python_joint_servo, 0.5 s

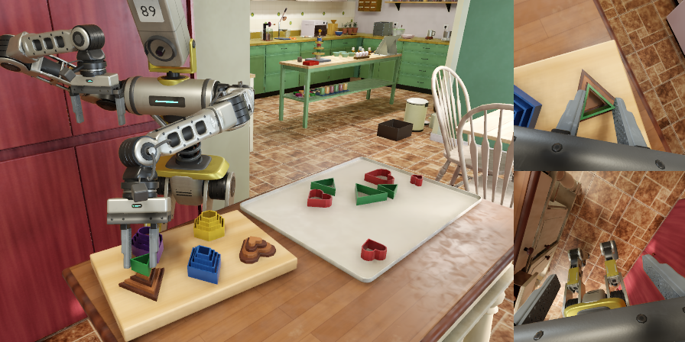R joints 127 36 -90 112 -54 98 -101, 324 -106 252, 0 0 -100, 0 -100 0, 110. L joints 99 10 -110 41 92 -66 45, 694 154 89, 43 9 -90, 21 -98 0, 37. Torso joints 402. Base. Camera 1269 465 546, -91 -14 -40, -15 99 1
right.servo_j([2.213, 0.628, -1.572, 1.952, -0.944, 1.716, -1.770])
right.gripper.move(0.110)
left.servo_j([1.729, 0.174, -1.922, 0.714, 1.600, -1.152, 0.792])
left.gripper.move(0.037)
torso.move(0.402)
base.move(0.000, 0.000, 0.000)

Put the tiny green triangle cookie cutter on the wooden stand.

left.servo_j([1.706, 0.175, -1.924, 0.716, 1.585, -1.131, 0.801])
left.gripper.move(0.033)
